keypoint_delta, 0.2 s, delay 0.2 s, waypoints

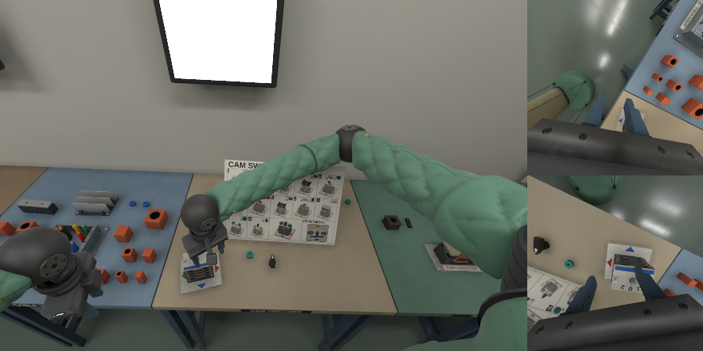R -127 667 352, 0 100 0, -81 0 -58, 67. L -341 579 190, 0 100 0, -25 0 97, 33. Base. Camera 1681, 4 69 73, 100 -5 0

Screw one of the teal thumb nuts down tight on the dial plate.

R578508488446500517557500486 L499500499502501501502500501 B500500500
